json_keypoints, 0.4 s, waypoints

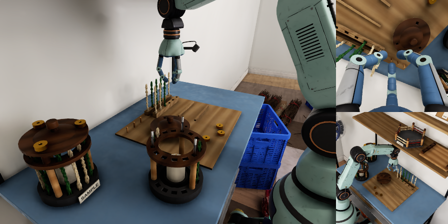R 472 -107 1004, -1 1 -100, -3 100 2, 23, tips 0 -19 146, 17 10 147, -17 9 147. Base. Camera 103 558 1258, 44 -77 -47, -87 -50 0
{"arm": {"points": [473.3, -108.9, 1124.2, 473.0, -128.4, 1003.9, 471.5, -85.9, 1004.6], "thumb": [0.0, -19.2, 146.5], "index": [16.7, 9.8, 147.0], "middle": [-16.8, 9.4, 146.8]}, "base": [0.0, 0.0, 0.000]}

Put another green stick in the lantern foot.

{"arm": {"points": [555.0, -202.1, 1102.7, 555.7, -223.5, 982.7, 555.3, -180.6, 982.8], "thumb": [0.0, -19.3, 146.5], "index": [17.5, 9.3, 147.0], "middle": [-16.9, 9.5, 146.8]}, "base": [-0.1, 0.0, 0.000]}
